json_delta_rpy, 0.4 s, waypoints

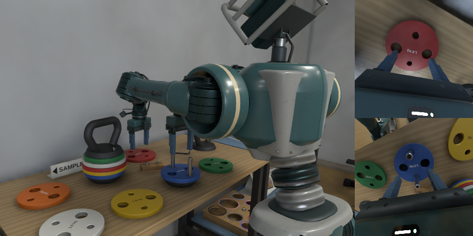R 299 122 124, 0 0 -100, -13 99 0, 70. L 609 139 57, 0 -1 -100, 40 -92 1, 81. Base. Camera -423 622 412, 82 -54 -20, -55 -84 3

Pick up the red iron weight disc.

{"right": {"position": {"x": 0.0, "y": -0.1, "z": 0.0}}, "left": {"position": {"x": -0.1, "y": 6.7, "z": -43.2}, "rotation": {"roll": 0.0, "pitch": -0.2, "yaw": 0.8}}, "base": {"forward": -0.1, "left": 0.0, "turn_left": 0.0}}
